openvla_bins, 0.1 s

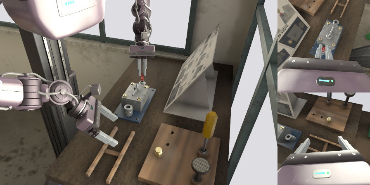R -81 116 724, 68 55 48, 9 59 -80, 98. L 15 -86 1020, 1 100 -8, -100 1 -1, 11. Base. Camera 1463, 0 -80 -60

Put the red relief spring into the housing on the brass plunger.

128 128 128 128 128 128 228 128 129 129 128 128 128 22 128 128 128
